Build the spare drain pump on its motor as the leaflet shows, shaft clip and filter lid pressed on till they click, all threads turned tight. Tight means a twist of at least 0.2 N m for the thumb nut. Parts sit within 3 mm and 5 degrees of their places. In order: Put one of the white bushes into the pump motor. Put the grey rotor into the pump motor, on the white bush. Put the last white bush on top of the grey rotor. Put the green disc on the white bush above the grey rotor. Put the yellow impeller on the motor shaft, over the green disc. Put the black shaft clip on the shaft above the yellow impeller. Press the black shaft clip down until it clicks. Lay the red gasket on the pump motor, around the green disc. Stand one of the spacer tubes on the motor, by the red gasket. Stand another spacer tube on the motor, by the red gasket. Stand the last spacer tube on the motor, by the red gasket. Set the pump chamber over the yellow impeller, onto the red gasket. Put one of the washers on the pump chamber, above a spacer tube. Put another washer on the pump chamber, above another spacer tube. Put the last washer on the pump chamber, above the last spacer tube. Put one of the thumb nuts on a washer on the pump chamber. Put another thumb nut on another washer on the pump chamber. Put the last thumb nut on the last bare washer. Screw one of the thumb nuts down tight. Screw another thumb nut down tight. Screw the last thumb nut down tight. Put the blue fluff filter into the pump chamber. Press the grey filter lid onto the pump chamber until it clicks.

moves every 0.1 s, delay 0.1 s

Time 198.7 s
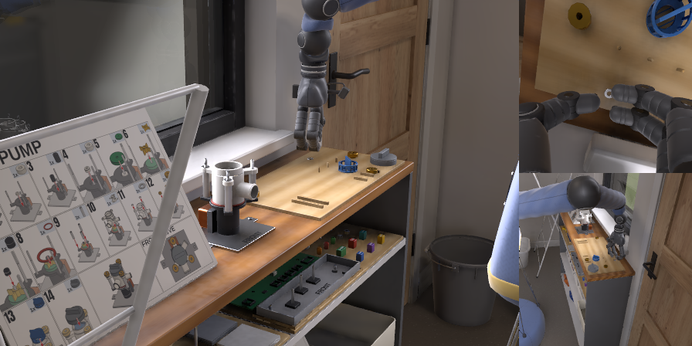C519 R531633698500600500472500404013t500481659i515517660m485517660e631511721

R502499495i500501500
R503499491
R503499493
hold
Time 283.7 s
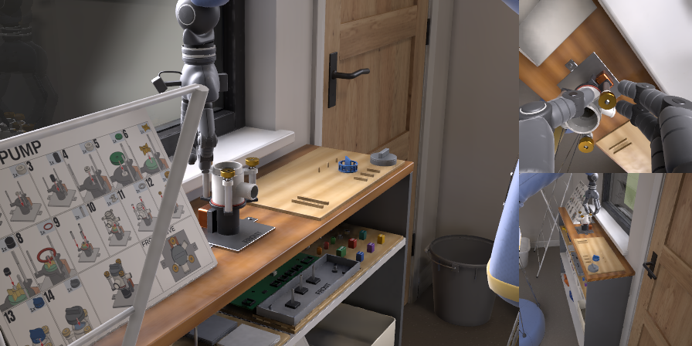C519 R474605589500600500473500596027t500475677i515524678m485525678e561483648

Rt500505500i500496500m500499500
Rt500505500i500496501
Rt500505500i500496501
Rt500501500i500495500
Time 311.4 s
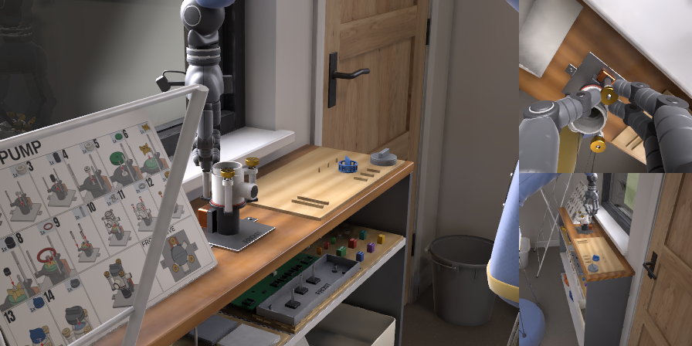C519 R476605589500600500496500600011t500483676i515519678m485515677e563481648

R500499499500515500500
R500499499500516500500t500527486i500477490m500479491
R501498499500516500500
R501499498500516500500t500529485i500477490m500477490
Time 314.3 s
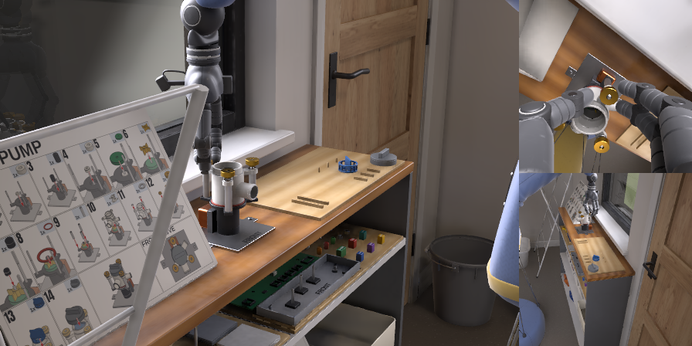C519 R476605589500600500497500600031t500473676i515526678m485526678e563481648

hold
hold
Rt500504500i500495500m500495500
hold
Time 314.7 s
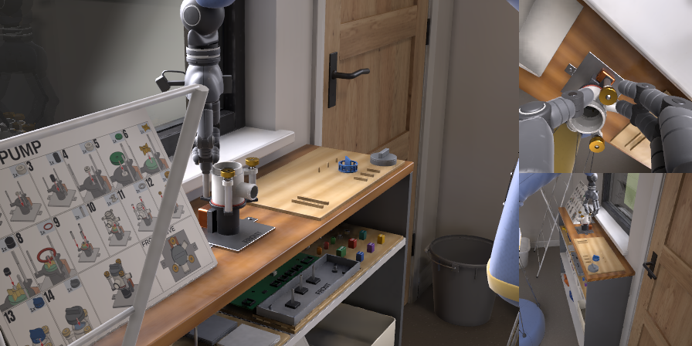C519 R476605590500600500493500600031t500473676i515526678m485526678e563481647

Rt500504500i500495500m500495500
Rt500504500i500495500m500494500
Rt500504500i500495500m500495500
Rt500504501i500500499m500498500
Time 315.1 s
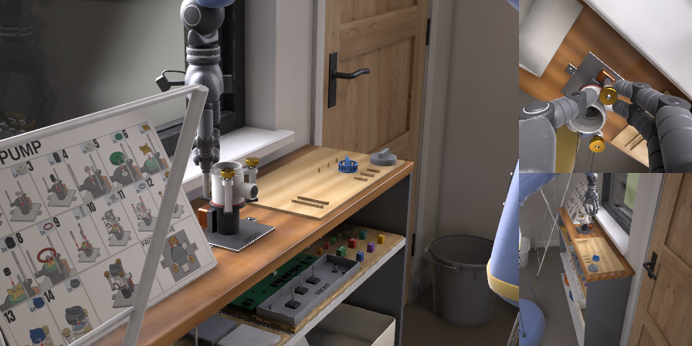C519 R476605590500600500493500600020t500478676i515521678m485520678e563481647

Rt500499500i500499499m500498499
Rt500511495i500490496m500490496
Rt500521490i500480493m500481492
Rt500521490
Rt500521490i500481493m500483493
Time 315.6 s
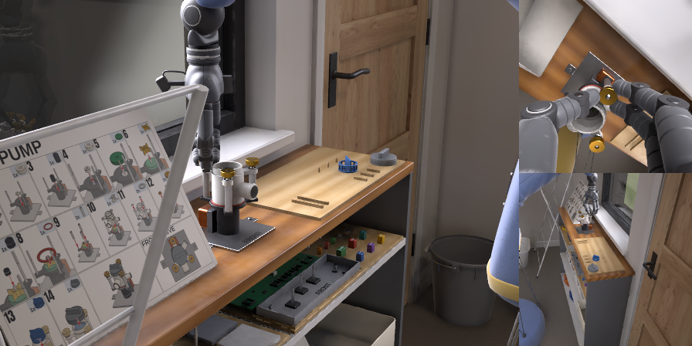C519 R476605590500600500493500600013t500482675i515518677m485516677e563481647

Rt500524488i500479491m500482492
Rt500527486i500476490m500480491
Rt500528485i500475489m500479490
R500498498500504500500m500479491
R500498498500510500500
R500498499500514500500
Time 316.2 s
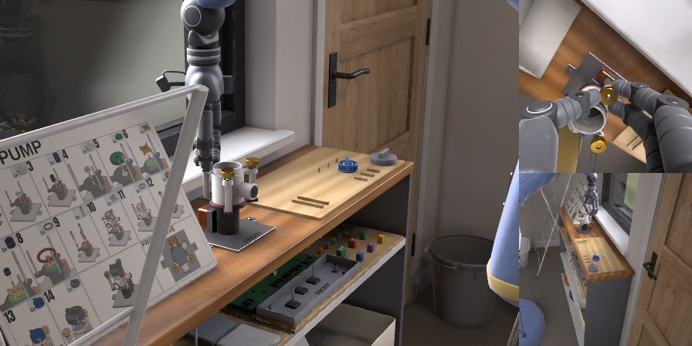C519 R476605590500600500498500600011t500482675i515518677m485514677e563481648

R500498499500516500500
R500498498500516500500
R500498498500516500500
R501498498500516500500
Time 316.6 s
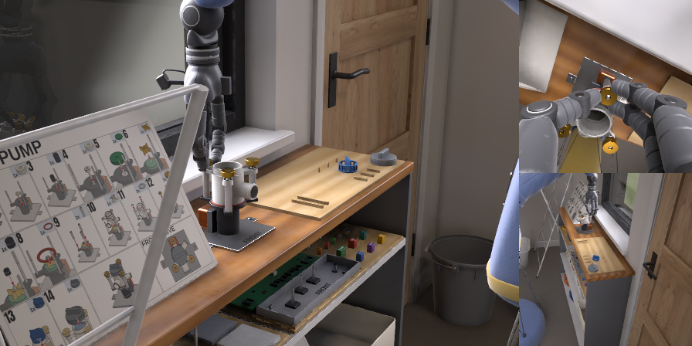C519 R475605590500600500521500598010t500483675i515516677m485515677e562483649

R501498498500516500500
R501499498500516500500t500527486i500479491m500477490
R502499498500516500500
R502499498500513500500
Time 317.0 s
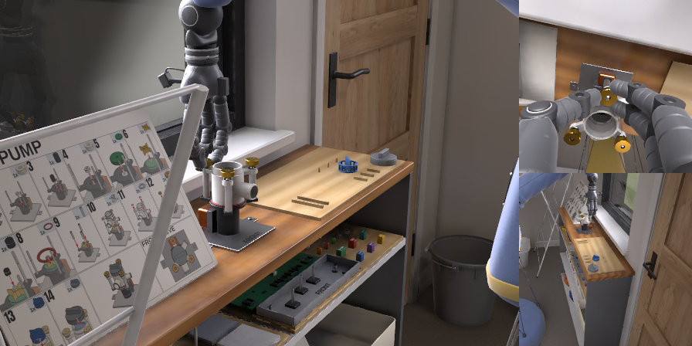C519 R475605590500600500542500591010t500483675i515514677m485516678e561486651

R502499498500507500500
hold
Ri500482491m500474488
hold
Rt500514494i500491496m500487495
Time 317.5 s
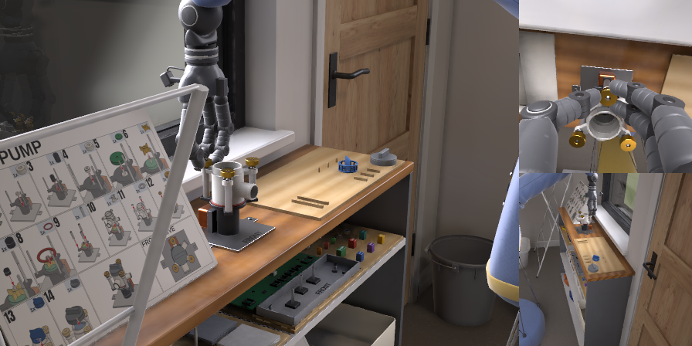C519 R475605590500600500549500587010t500483675i515514677m485517678e560487652

Rt500499500i500499500m500499500
Rt500499500i500501500m500501500
Rt500498500i500502500m500502500
Rt500498500i500504500m500503500
Rt500494500i500508500m500507500
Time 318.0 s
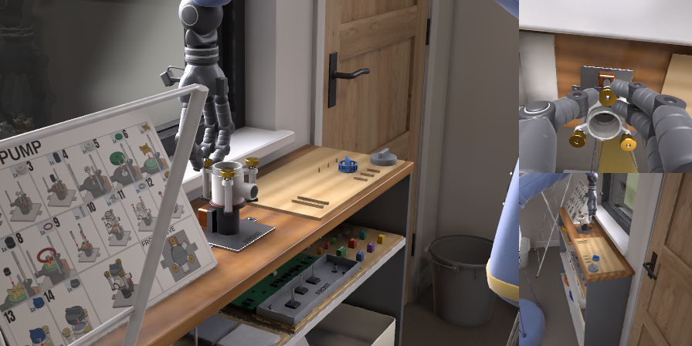C519 R475605590500600500550500587016t500479675i515516677m485520678e561487652

Rt500492501i500510501
Rt500496501i500509501
Rm500501500
Ri500501500
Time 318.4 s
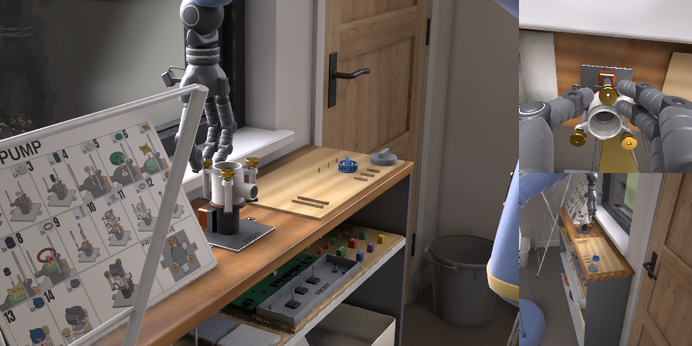C519 R475605590500600500550500586031t500473676i515526678m485526678e561487652

R500499498500492500500i500499500
R501499498500476500500i500498500
R502499499500464500500
R502498499500461500500e504486487
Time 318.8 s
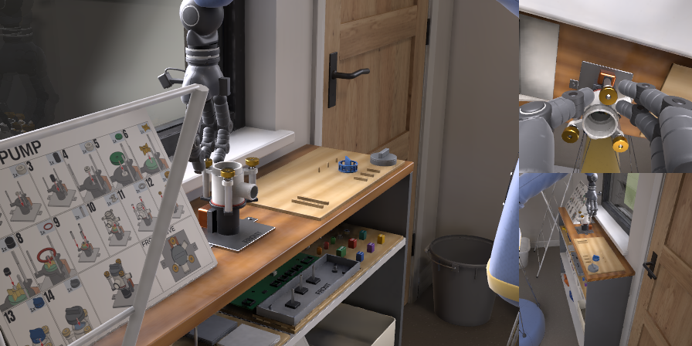C519 R475605590500600500529500596030t500473676i515526678m485526678e561486651

R501498498500469500500
R500498498500485500500
hold
hold
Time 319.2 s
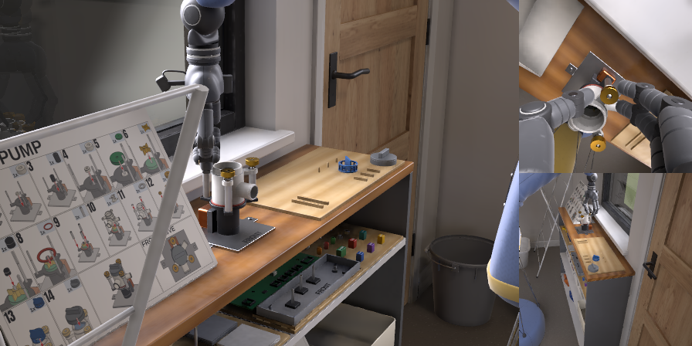C519 R476605589500600500493500600030t500473676i515526678m485526678e563481647

hold
Rt500504501i500495500m500494500
hold
Rt500505500i500495500m500494500
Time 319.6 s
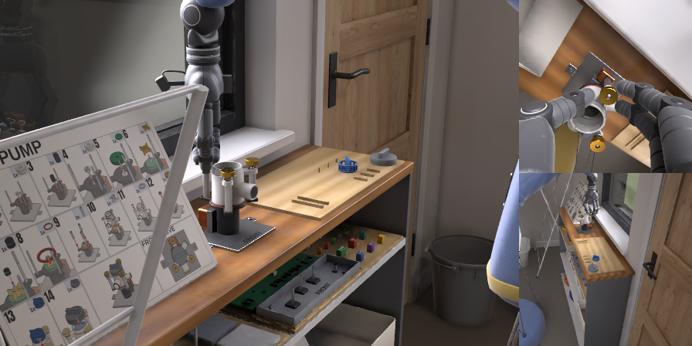C519 R476605590500600500494500600025t500475677i515523678m485523678e563481647

Rt500506500i500495500m500494500
Rt500506500i500499500m500494500
Rt500506500m500499500
Rt500506497i500494498m500494497
Rt500518491i500483494m500484493
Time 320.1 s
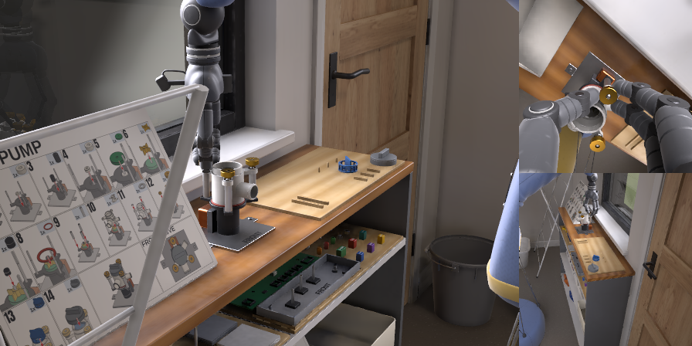C519 R476605590500600500494500600017t500481678i515521679m485519679e563481648

R500500499t500528485i500474489m500475489
Rt500530483i500473488m500475489
Rt500530484
Ri500473488m500479490
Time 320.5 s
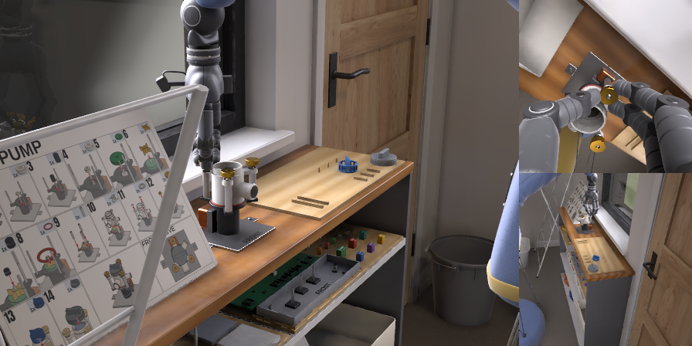C519 R476605590500600500494500600011t500483676i515520678m485514677e563481648

Rm500480491
hold
R499498499500503500500
R499498499500510500500
R499499499500514500500
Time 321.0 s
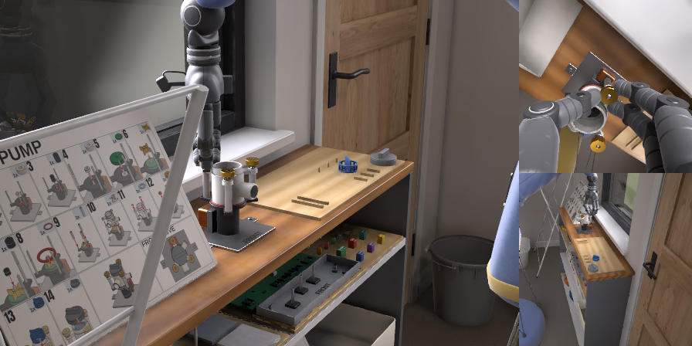C519 R476605589500600500495500600011t500483676i515519678m485514677e563481648

R499499499500516500500
R500498499500516500500
R500498499500516500500
R500499499500516500500
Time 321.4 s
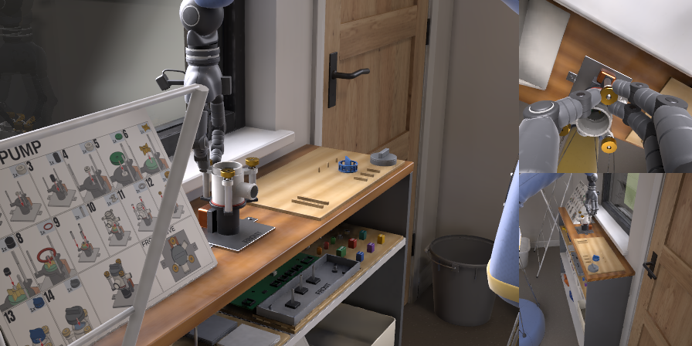C519 R476605590500600500518500598010t500483676i515517677m485514677e562484650

R501499499500517500500i500477490m500478490
R501499498501517500500
R501499498501516500500
R502499498500513500500
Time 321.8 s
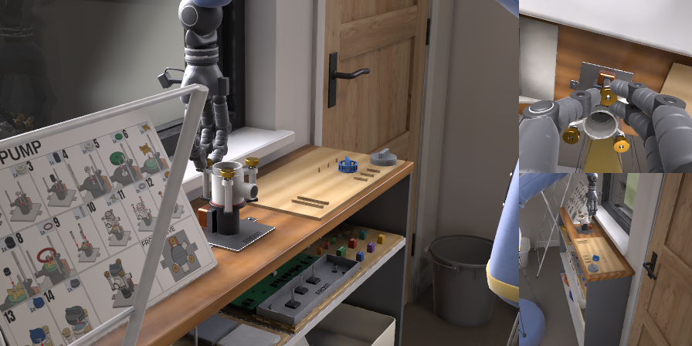C519 R475605590500600500540500592010t500483676i515515677m485516678e561486651

Ri500480491m500475489
hold
hold
hold
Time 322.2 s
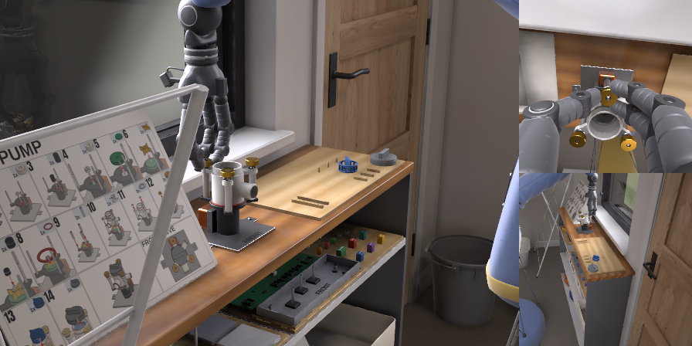C519 R475605590500600500549500587010t500483676i515515677m485517678e560487652

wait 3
Rt500523489i500485494m500480492
Rt500508497i500495498m500493498
Rt500499500i500501500m500501500
Rt500498500i500502500m500502500
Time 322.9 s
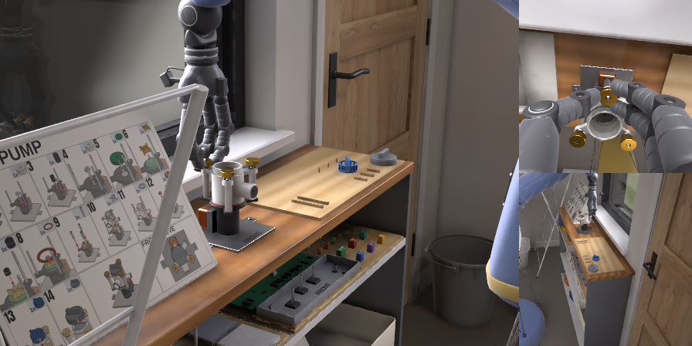C519 R475605590500600500549500587012t500482676i515516677m485517678e560487652

R502499498t500498500i500503500m500503500
R502499498500501500500t500497500i500504500m500504500
Rt500492500i500509500m500507500
Rt500492500i500510500
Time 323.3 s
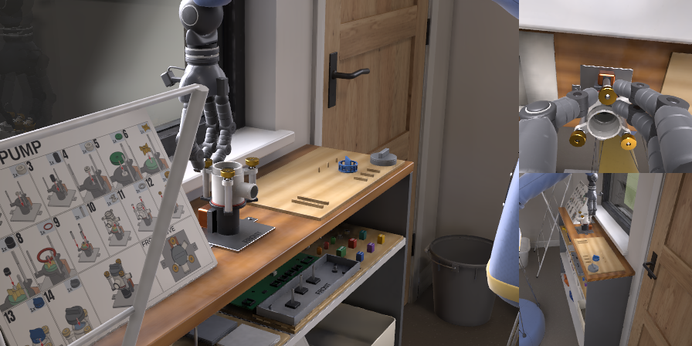C519 R475605590500600500550500586020t500478676i515520678m485521678e561487652

Rt500495500i500508500
Ri500502500
hold
R500496498
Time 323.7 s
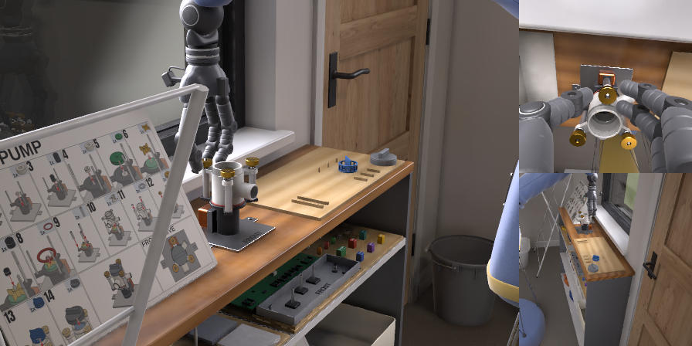C519 R475605590500600500551500586033t500472677i515528678m485526678e561487652

R500493498
R500490498
R500488499
R500486499
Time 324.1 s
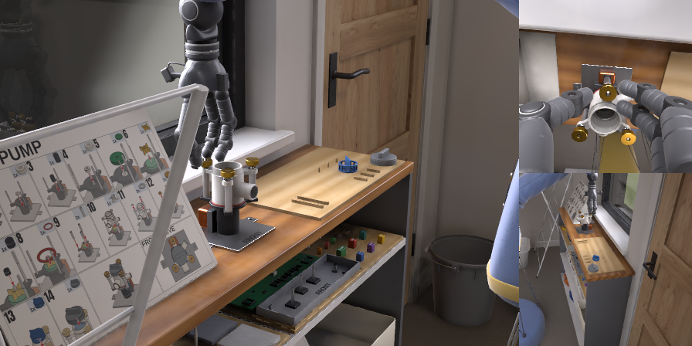C519 R475602590500600500550500586032t500472677i515527678m485526678e561486652

R500487499
R501492499
hold
hold
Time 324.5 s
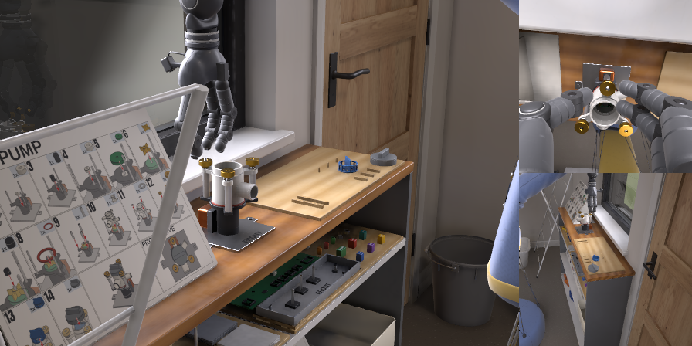C519 R476598590500600500550500586032t500472677i515527678m485526678e563484651

hold
R507498499500493500500t500493500i500506500m500507500
R515496499500484500500
R524494500500473500500m500506500e516483504
R531493500500463500500
